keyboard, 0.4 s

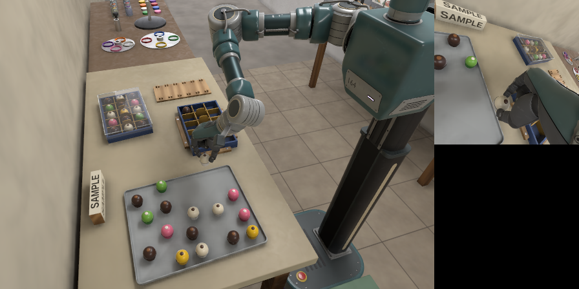R -33 613 607, -2 100 1, -88 -2 47, 13, tips 15 27 125, 15 66 126, 7 43 66, -9 41 58, -21 40 53. Base. Camera 1559, 0 68 73, 100 0 0

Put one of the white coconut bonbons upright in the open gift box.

> a9 r1 w95 x13 ring -1 1 0
